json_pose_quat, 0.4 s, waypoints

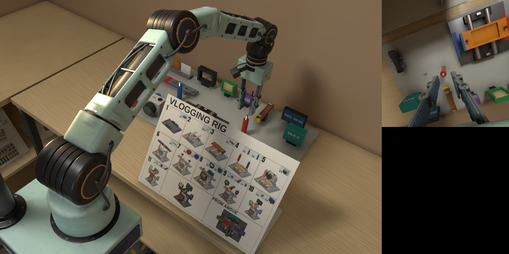R 682 -43 139, 0 -1 -100, 6 100 -1, 34. Base. Camera -199 -425 912, 60 41 -69, 61 -79 5
{"arm": {"position": [0.682, -0.043, 0.139], "rotation": [0.001, -0.032, -0.999, 0.004], "gripper": 0.034}, "base": [0.000, 0.000, 0.000]}

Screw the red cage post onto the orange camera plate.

{"arm": {"position": [0.684, -0.051, 0.136], "rotation": [-0.003, -0.084, -0.996, 0.003]}}
